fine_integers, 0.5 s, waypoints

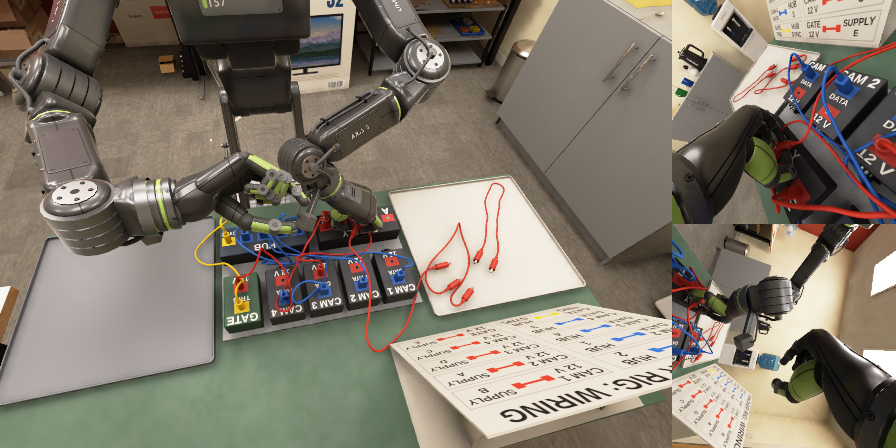R 598 36 289, 44 84 -31, -83 51 22, 13, tips 15 27 124, 15 67 125, 6 43 74, -10 41 66, -22 39 59. L 495 166 55, -8 3 -100, -28 -96 -1, 12, tips 17 -28 107, 17 -66 108, 7 -43 74, -10 -40 66, -21 -39 60. Base. Camera 848 23 625, -54 16 -82, 21 98 5
59815,3620,28851,-8283,18092,8916,1318,1461,2693,12409,1497,6703,12533,603,4319,7444,-980,4054,6562,-2156,3870,5931,49540,16635,5540,-30874,4466,1286,1154,1736,-2805,10661,1730,-6587,10819,660,-4330,7397,-971,-4036,6613,-2107,-3886,5984,0,0,0

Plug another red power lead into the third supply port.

59817,3624,28842,-8273,18101,8910,1302,1478,2709,12408,1470,6674,12525,595,4321,7455,-985,4052,6552,-2135,3873,5935,49442,16683,4335,-30869,4491,1267,1103,1734,-2905,10561,1719,-6566,10818,659,-4371,7329,-976,-4047,6535,-2083,-3879,5987,14,-7,-1
